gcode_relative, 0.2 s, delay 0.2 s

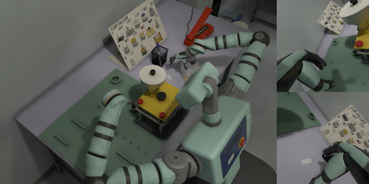R 488 -368 861, -1 0 -100, 98 17 -1, 81, tips 13 -10 103, 18 89 104, 3 90 105. L 482 182 1048, 0 -2 -100, -87 50 -1, 38, tips 13 -14 105, 20 -65 105, 5 -65 106. Base. Camera -29 643 1993, 40 -49 -78, -78 -62 -1

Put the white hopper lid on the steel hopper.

T1 G91 G1 X-0.1 Y0.4 Z0.2
T2 G91 G1 X2.1 Y29.3 Z-15.9 A0.0 B0.0 C0.0 S38.6
